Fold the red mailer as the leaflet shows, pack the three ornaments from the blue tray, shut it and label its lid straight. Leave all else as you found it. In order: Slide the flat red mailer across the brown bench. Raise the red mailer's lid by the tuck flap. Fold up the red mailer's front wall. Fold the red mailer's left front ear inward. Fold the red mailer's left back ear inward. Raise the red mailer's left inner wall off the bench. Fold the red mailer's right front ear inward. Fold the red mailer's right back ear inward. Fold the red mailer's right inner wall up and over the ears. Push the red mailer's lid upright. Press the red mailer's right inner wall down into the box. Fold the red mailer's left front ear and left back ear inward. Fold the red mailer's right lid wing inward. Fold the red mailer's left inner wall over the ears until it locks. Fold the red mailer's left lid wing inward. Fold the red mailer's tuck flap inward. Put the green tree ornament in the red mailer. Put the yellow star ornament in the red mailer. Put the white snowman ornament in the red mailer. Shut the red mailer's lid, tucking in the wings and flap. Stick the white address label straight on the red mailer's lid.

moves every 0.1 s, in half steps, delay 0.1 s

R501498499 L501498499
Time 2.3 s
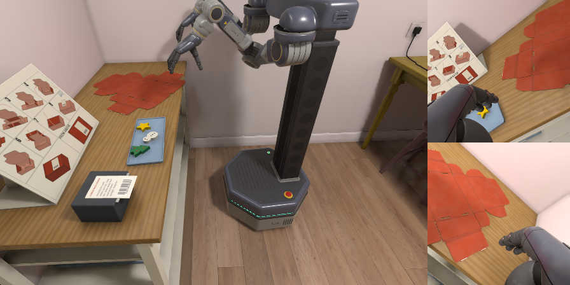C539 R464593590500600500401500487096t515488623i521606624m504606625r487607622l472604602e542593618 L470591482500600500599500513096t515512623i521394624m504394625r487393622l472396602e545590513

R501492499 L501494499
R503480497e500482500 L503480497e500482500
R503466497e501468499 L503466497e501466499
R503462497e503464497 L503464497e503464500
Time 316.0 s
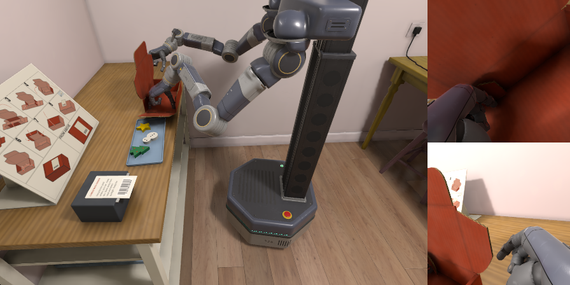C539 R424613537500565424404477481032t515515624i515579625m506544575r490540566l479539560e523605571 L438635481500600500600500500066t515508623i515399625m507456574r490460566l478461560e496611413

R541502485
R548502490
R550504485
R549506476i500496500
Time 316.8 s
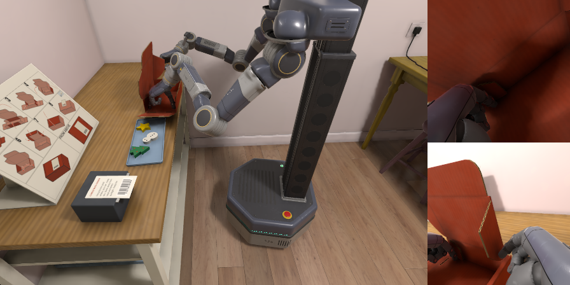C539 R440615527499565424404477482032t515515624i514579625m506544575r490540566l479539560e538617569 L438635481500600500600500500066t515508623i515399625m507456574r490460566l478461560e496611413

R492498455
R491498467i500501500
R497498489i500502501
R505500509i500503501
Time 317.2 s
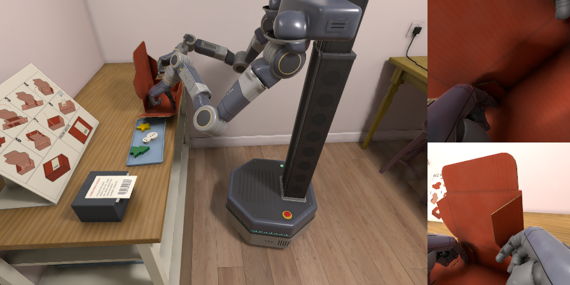C539 R439615519499565424404477481029t515515624i515575625m506544575r490540566l479539560e536617567 L438635481500600500600500500066t516509623i515399625m507456574r490460566l478461560e496611413

R516498529i500504500 Lt502496501
R527492546i500503500
R530488549i500503500
R529488539i500502500
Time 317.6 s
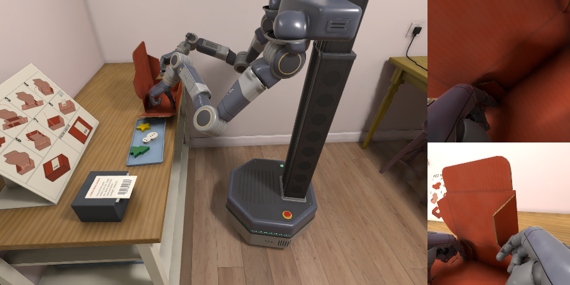C539 R444614526499565424404477482031t515515624i515578626m506544575r490540566l479539560e540618569 L438635481499600500600501500066t516509623i515399625m507456574r490460566l478461560e496611413

R521492524i500501500
R510496510i500499500
Ri500499500 Lt503496501
hold
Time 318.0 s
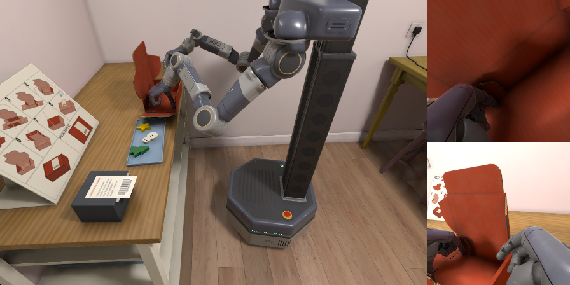C539 R447612531499565424404477481031t515515624i515579626m506544575r490540566l479539560e542619570 L438635481500600500600500500066t516509623i515399625m507456574r490460566l478461560e496611413

Li501513503
hold
hold
R499500496
hold
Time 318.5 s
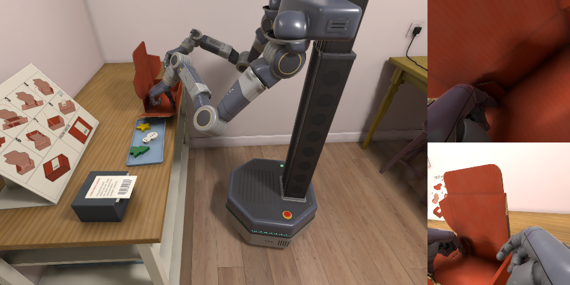C539 R447612531499565424404477481031t515515624i515579626m506544575r490540566l479539560e542618570 L438635481500600500600500499066t516509623i515400626m507456574r490460566l478461560e496611413

hold
hold
Rt500491500i500508500 L507514490t500486502i500511501
R503500500504500502500t500483500i500517500 L507504482t500483501i500512500
R508496500514496503500t500478500i500522499 L505496468t498485501
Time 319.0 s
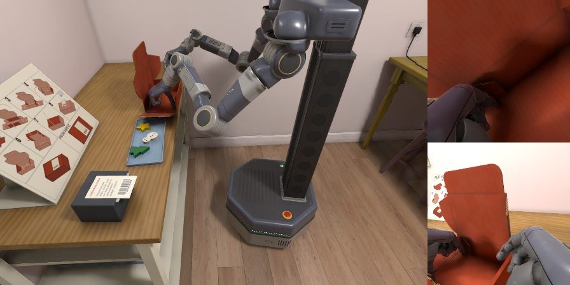C539 R447612531499565424404477481038t515510624i515584626m506544575r490540566l479539560e542619570 L438635480500600500600500499060t517504624i516401626m507456574r490460566l478461560e496611412

R517492498521492505500t500482499i500518498 L504490458500500497500t498488500i499512500
R523490498528490506500t500489498e500480523 L502486453i499512500e509498469
R524490499532488508500 L501482452t500494500i500505500e508496468
R524490499534486509500 L500476453503502500500t501487499i501509500m500500499r500500499l501500499
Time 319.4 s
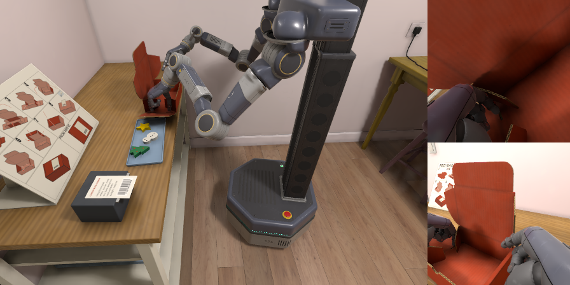C539 R450611531501578437407477471071t515489623i515605624m506544575r490540566l479539560e542615574 L439633471501600499600499499037t515489625i515418626m507456574r490460566l478461560e499612406

R526490498534486509500 L502468456507504499500t500499500i500503500m499500500r500501500l501500500
R526488498535488508500 L504460455516510499500t500495499i500509499m500500499r500500499l500500499
R524488496535488508500 L507456455524516499500t499504500i499499500m500500501r500500501l500500501
R520488489532488508500 L508454453528520498500
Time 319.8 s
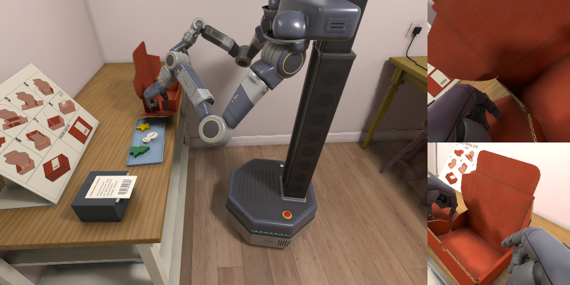C539 R456610532500592460412481457072t515488623i515605624m506544575r490540566l479539560e541610578 L439625461502600508600499493026t515482624i515425625m506456574r490460566l479461559e504613398

R516490479532488508500 L508456453530522499500i500496500
R508494459534488509500 L514468448530522499500
R500496442534488509500e457464505 L520482442531522498500l500500499e553520469
R496496432535486508500 L523492434531520498500
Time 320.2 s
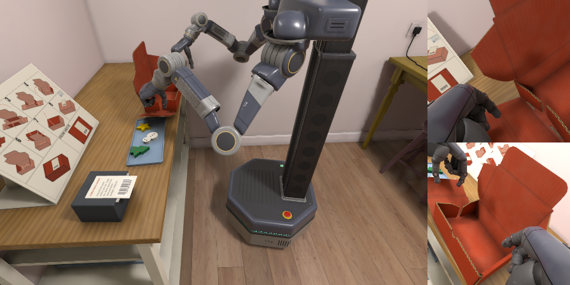C539 R458608527496599484418488445072t515488623i515605624m506544575r490540566l479539560e535604580 L442617451506595530597501477032t515485624i515421625m506456575r490460567l479461560e514617390

R493496432532488508500 L524498430530520499500
R489498436530490508500 L526504431530522499500
R480502444525490506500 L527504436530522499500
R461510462515494505500 L522502448524516499500
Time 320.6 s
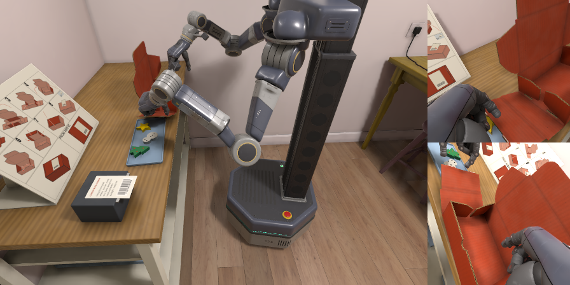C539 R455608513491599509424498435072t515488623i515605624m506544575r490540566l479539560e521596576 L447616437513586550592508463032t515485624i515421625m506456575r490460567l478461559e526622388

R445520480506498503500 L515502466516510499500
R444528490 L507502485507506499500
R451536495e486502483
R470550498e499512490 L503498500
